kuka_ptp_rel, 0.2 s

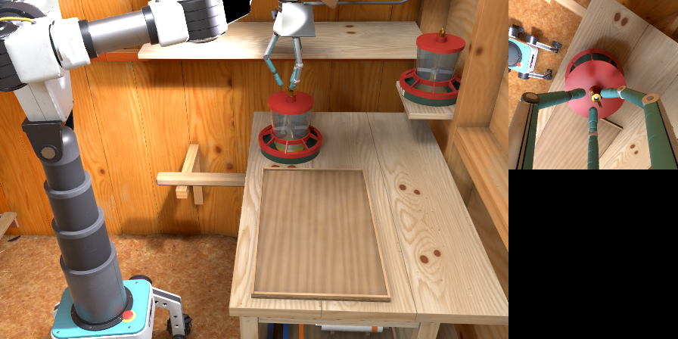R joints 97 -7 -95 63 98 -88 77, 622 172 218, 0 0 -100, 99 -14 0, 29, tips 0 -21 199, 18 11 200, -18 10 200. Torso joints 447. Base. Camera 449 -1154 840, 4 82 -57, 100 -7 -2

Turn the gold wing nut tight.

PTP_REL {A1 -0.47, A2 0.24, A3 0.75, A4 0.03, A5 -0.74, A6 -0.50, A7 -23.95}
GRIP(28.8)
